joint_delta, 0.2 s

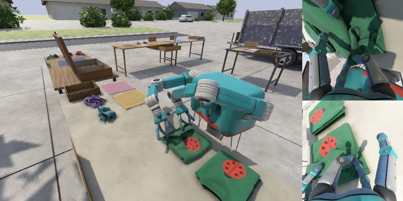R joints 86 28 -64 78 -67 60 -60, 482 90 68, -17 70 -69, 41 -59 -70, 0, tips 0 -5 124, 75 0 122, 0 8 123, -76 0 122. L joints 123 12 -101 91 -52 102 29, 319 54 67, -16 65 -74, 42 -63 -65, 0, tips 0 5 122, 75 0 122, 0 -7 125, -83 0 119. Torso joints 298. Base. Camera 797 642 640, -32 -81 -49, -93 37 -1

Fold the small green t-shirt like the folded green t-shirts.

R483500493499492494487500t500520486i500500500m500474482r500500500 L479481495484483493503500t500484490i500500500m500530478r498500499
